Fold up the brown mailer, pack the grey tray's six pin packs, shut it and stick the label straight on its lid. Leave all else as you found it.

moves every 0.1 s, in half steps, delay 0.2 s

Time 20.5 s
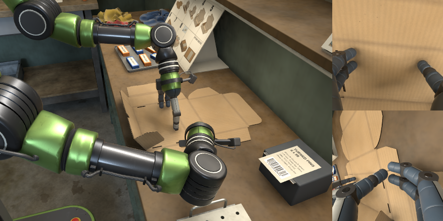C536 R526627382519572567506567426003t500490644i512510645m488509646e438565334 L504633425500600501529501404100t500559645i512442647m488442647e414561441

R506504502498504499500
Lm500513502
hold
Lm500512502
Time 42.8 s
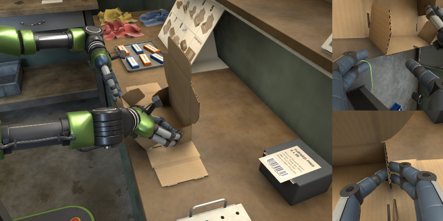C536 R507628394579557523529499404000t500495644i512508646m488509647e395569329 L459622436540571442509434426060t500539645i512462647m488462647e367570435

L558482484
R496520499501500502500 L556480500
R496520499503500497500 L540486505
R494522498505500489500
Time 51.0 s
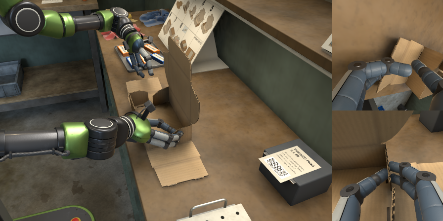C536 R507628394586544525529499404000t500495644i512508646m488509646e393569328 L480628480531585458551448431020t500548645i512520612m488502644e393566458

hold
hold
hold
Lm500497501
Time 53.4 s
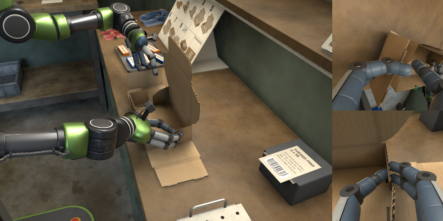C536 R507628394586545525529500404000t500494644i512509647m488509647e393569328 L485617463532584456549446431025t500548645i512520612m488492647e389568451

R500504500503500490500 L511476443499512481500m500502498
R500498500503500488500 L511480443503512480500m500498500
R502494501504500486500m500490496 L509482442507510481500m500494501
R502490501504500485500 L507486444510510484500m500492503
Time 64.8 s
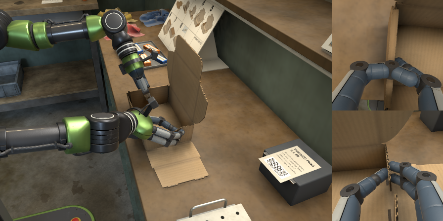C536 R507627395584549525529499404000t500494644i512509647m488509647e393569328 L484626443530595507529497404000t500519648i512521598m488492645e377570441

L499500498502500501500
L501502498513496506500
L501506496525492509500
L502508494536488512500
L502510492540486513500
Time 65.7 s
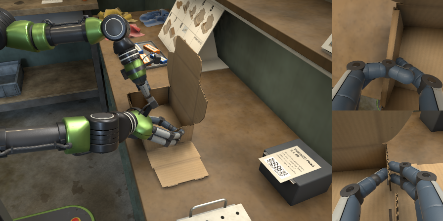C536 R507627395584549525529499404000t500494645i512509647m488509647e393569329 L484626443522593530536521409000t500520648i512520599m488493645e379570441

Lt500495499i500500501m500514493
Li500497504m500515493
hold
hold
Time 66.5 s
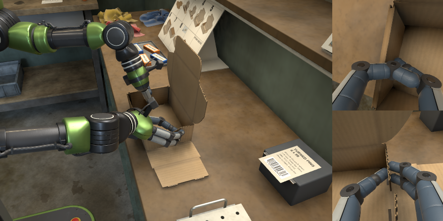C536 R507627394584549525529499404000t500494645i512509647m488509647e393569328 L485627442518590541538532413000t500516647i512522597m488490645e382570440

Li500499502m500520490
Lt500485494i500498503
Rt500511494m500490496
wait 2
L497500505488504497500
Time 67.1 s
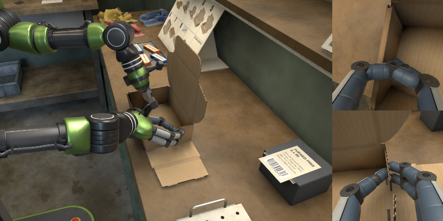C536 R507627394584549525529499404000t500494644i512509646m488510647e393569328 L485628442517589541538533413000t500513646i512522597m488489646e382570440

L494496507475508491500
L494492509464510488500
L494490509458512487500i500500501
L494488509456512486500i500500502
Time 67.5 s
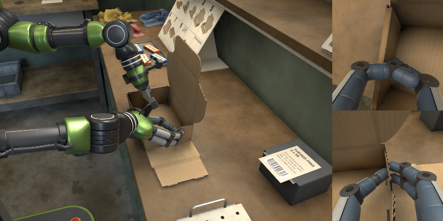C536 R507627394584549525529499404000t500495644i512509646m488510647e393569328 L485627442520592534536526410000t500512646i512522597m488488646e381570440

L496486507459512485500
L497490505470508490500i500498505
Li500497507
Li500496508
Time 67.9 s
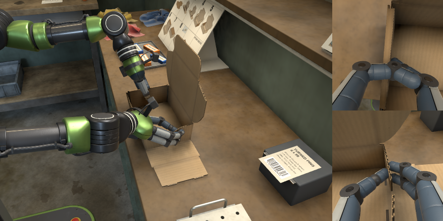C536 R507627395584549525529499404000t500495644i512509646m488510647e393569328 L484626443528595511530502405000t500512646i512523596m488489646e378570441

hold
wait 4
L498496499
hold
L496496499
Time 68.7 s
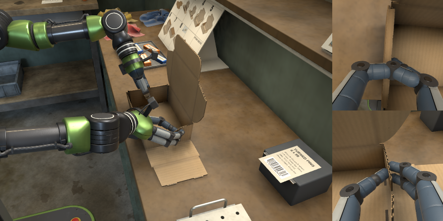C536 R507627395584549525529499404000t500495644i512509646m488510647e393569328 L484626443530595507529498404000t500511646i512523598m488488646e377570441

Li500499500
hold
Li500498500
hold
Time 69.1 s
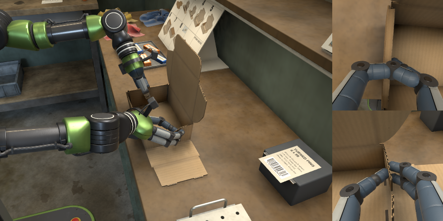C536 R507627395584549525529499404000t500495644i512509646m488510647e393569328 L484625443530595507529498404000t500511646i512522597m488488646e377570441

L500500500502500501500i500498502
L501504498514496504500i500498504
L501508496525492507500
L502512494537486510500
Rt500510495i500492497m500489495 L502512492541486511500i500502502
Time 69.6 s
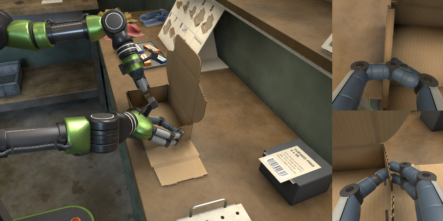C536 R507627395584549525529499404000t500495644i512509646m488510647e393569328 L484626443529595510529501404000t500511646i512521596m488488646e377570441

L502514492542484513500i500503501
L502518494538486512500i500504500
L501520496528488510500t500490496m500522489
L498524499i500500499m500524488
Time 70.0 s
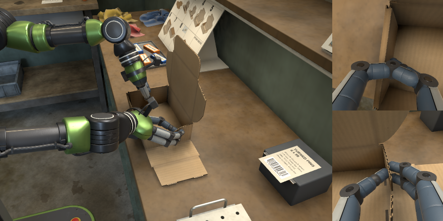C536 R507627395584549525529499404000t500495644i512509646m488510647e393569328 L485627442521592532536523409000t500509644i512523599m488487646e379570441

L498528501t500493498i500498499
L495532503
L495532505
L495528505i500499501
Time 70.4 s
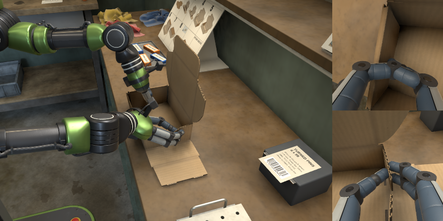C536 R507627394584549525529499404000t500494644i512509646m488510647e393569329 L485628442518589542538533414000t500507643i512523597m488484647e382570440

L495528505499500502500i500498502
Li500498503
hold
Li500499505
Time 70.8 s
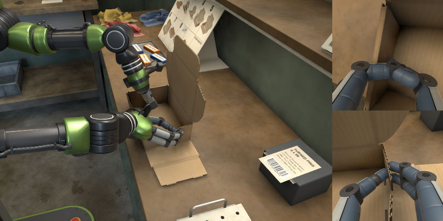C536 R507627394584549525529499404000t500494644i512509646m488510647e394569329 L485629441518589542538533414000t500506643i512522596m488483647e383570440

hold
L494530507
L494532507
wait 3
L491522510
L491512512
L488502513496496501500
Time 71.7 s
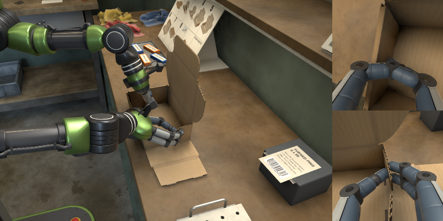C536 R507627394584549525529499404000t500494644i512509647m488510647e394569329 L485629441518588543538534414000t500505643i512522598m488483647e383570440

L488496515
L488494513i500499499
Lt500492497i500499497m500525488
Li500499497
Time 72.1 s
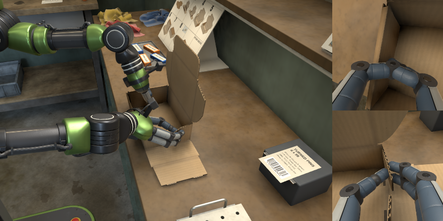C536 R507627394584549525529499404000t500495644i512509646m488510647e393569328 L485628442518589542538533414000t500508644i512522599m488485647e382570440

Rt500510496m500487494 Li500499498m500523489
Li500500499
Li500501502
L498500501
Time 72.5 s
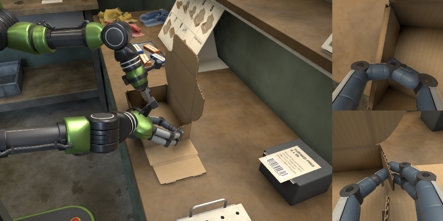C536 R507627395584549525529499404000t500495644i512509646m488510647e393569328 L484628443518589541539532414000t500509644i512521595m488486647e381570440

R498500501 L497498503492500498500
R497500503 L497496503483500495500
R497500505 L497494505475498491500
R497500505 L498494506472498490500i500499502
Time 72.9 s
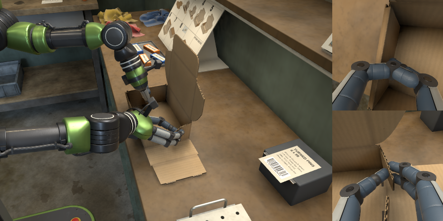C536 R507627395584549525529499404000t500495644i512508646m488510647e393569328 L484628443518590541539532413000t500509644i512522597m488486647e381570440

R497500505 L498492506470498490500i500498503
R497500505 L497494505470498490500i500496505
R498500506 L497494503468500489500t500489495i500495507
R498500506 L497494503470500490500t500487494i500494509
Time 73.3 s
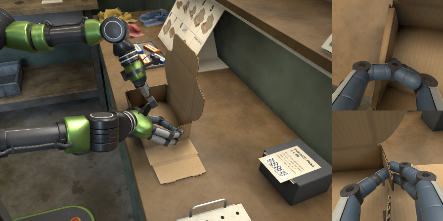C536 R507627395584549525529499404000t500495644i512509647m488510647e393569328 L483627444522594528540518410000t500509645i512523595m488486647e378570441

R497500505 L499492504470500490500t500485493i500493511
R497502505 L499494504473498491500
L497496503481498493500
hold
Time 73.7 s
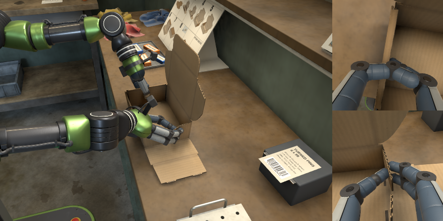C536 R507627396584549525529499404000t500495644i512509647m488510647e394569328 L483626444527596512540501408000t500508645i512522597m488485647e376570441

hold
hold
hold
Lt500505500i500502499m500502498
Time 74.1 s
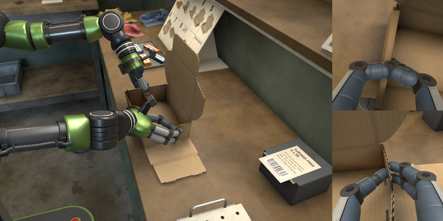C536 R507627397584549525529499404000t500495644i512509647m488510647e394569328 L483626444529595505540493409000t500507645i512521598m488484648e375570441

Lt500517501i500503498m500487500
Lt500515499i500505497m500488499
Lt500517500i500503499m500486500
Lt500519500i500499501m500497500
Lt500513501m500502500
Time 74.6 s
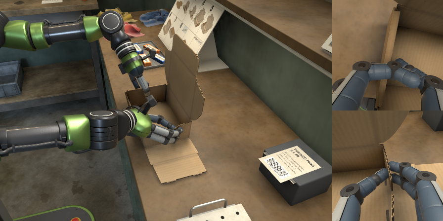C536 R506627397584549525529499404000t500495644i512509647m488510647e394569328 L483626444530595505541492409005t500522645i512524596m488474647e375570441

Lm500505500
Lt500501500
Li500499500
hold
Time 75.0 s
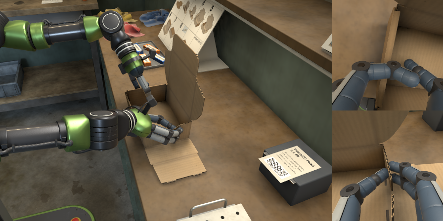C536 R507627397584549525529499404000t500495644i512509647m488510647e394569328 L483626444529595505541492409020t500536645i512523597m488475647e375570441

hold
L500468500t500493501i500465544m500496500
L498440499500502500500i500452549
L495428503506508508500t500495500i500449540
L492442506511516513500i500462517
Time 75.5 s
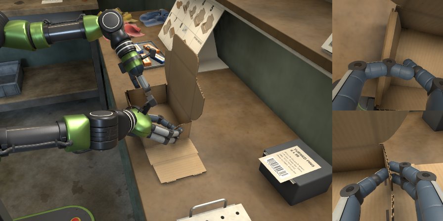C536 R506627397584549525529499404000t500495644i512509647m488510647e394569328 L484624444530595505541492409021t500533646i512514620m488474647e375570441

L494460507510516515500i500466508m500504499
L497474505508512510500i500483503
L497486503504506507500i500501499
Li500509498
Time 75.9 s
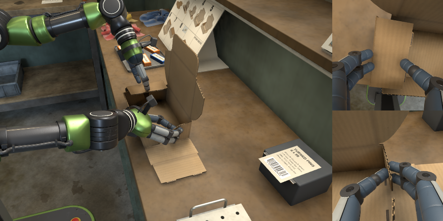C536 R506627397584549525529499404000t500495644i512509647m488510647e394569328 L483615445525597507534498406044t500529645i512464648m488471647e378570441

L498500499i500509499
L498510499i500505499
L498532499
L498556499
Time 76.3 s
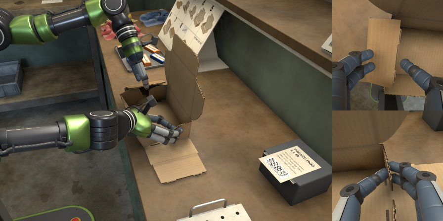C536 R506627397584549525529499404000t500495644i512509647m488510647e394569328 L482614445522597508533500405041t500529645i512470647m488472647e380570442

L498572499
L496580499m500502500
L497574497m500506499
Rm500490496 L499556498m500507499
